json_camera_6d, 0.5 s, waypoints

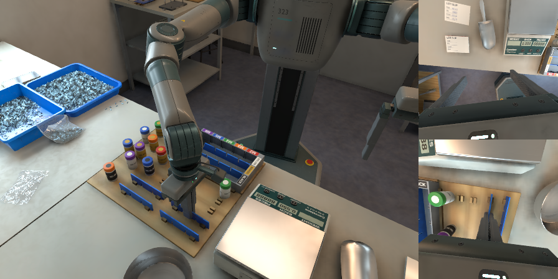R -54 196 768, 0 74 67, -58 54 -61, 2. L 421 48 625, 0 74 67, -93 -24 27, 128. Base. Camera 689, 0 -75 -67
{"right": {"position": [-0.054, 0.196, 0.768], "rotation": [0.817, 0.387, -0.427, -0.577, 0.545, -0.609], "gripper": 0.002}, "left": {"position": [0.421, 0.048, 0.625], "rotation": [-0.363, 0.623, -0.693, -0.932, -0.243, 0.270], "gripper": 0.128}, "base": [0.000, 0.000, 0.000]}

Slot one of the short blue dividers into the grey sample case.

{"right": {"position": [-0.047, 0.152, 0.741], "rotation": [0.758, 0.435, -0.486, -0.652, 0.502, -0.568], "gripper": 0.000}, "left": {"position": [0.421, 0.048, 0.625], "rotation": [-0.363, 0.623, -0.693, -0.932, -0.243, 0.270], "gripper": 0.128}, "base": [0.000, 0.000, 0.000]}
